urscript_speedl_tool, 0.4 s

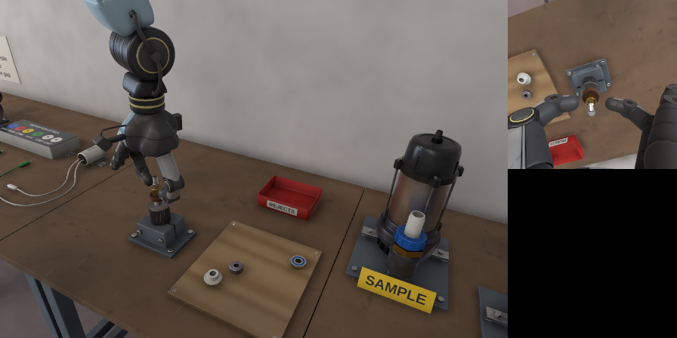R -189 388 582, -4 100 3, -68 -5 73, 42, tips 0 -34 158, 30 123 159, 0 31 160, -30 125 157. Camera 1274, 1 50 87, 100 -3 0

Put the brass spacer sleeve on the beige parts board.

speedl(in_tool([-0.002, 0.000, 0.005, 0.00, 0.00, 0.00]), a=5)
rq_move(188)
set_thumb([0.000, 0.006, 0.001])
set_index([0.000, 0.000, 0.000])
set_middle([0.000, -0.005, 0.000])
set_ring([0.000, 0.000, 0.000])
